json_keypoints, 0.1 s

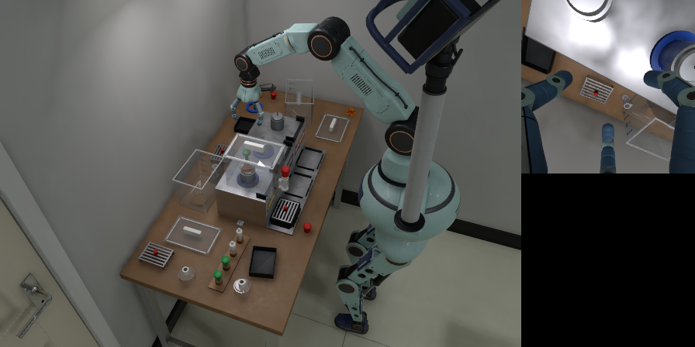R 576 -124 964, 0 0 -100, 0 100 0, 94, tips 0 -55 146, 47 27 147, -48 27 147. Base. Camera 19 1149 2078, 26 -64 -72, -93 -36 -2
{"arm": {"points": [576.2, -124.2, 1083.7, 576.2, -180.8, 963.6, 575.8, -67.3, 963.8], "thumb": [0.0, -54.8, 146.4], "index": [47.5, 27.5, 146.8], "middle": [-47.5, 27.2, 146.8]}, "base": [0.0, 0.0, 0.000]}

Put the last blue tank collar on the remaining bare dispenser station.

{"arm": {"points": [593.7, -124.1, 1076.5, 594.4, -182.0, 957.0, 594.0, -68.2, 956.1], "thumb": [0.0, -55.0, 146.4], "index": [47.7, 27.7, 146.8], "middle": [-47.0, 26.9, 146.8]}, "base": [-0.2, 0.0, 0.000]}
